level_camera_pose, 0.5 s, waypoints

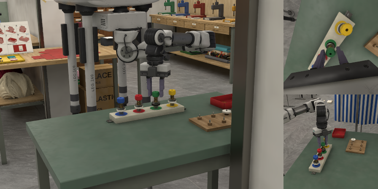R 45 414 1503, 0 100 0, 94 0 -35, 37. Base. Camera 500, -1 27 96, 100 3 0
R511604626500600500594500465037 B500500500

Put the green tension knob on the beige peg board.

R511604626501600500597499474016
